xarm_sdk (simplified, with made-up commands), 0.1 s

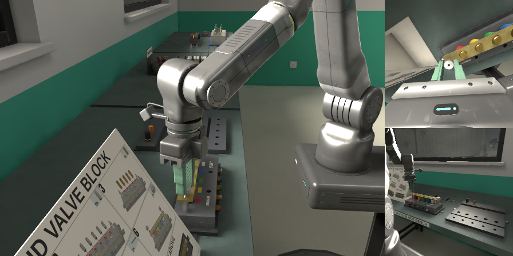R 488 315 932, 0 0 -100, -36 -93 0, 24. Base. Camera 413 902 1316, 9 -91 -40, -100 -9 -1
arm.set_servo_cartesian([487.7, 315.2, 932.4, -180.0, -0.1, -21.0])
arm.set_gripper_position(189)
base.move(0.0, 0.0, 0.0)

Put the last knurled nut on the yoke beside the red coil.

arm.set_servo_cartesian([487.7, 312.8, 932.6, -180.0, -0.1, -21.0])
arm.set_gripper_position(3)
base.move(0.0, 0.1, 0.0)
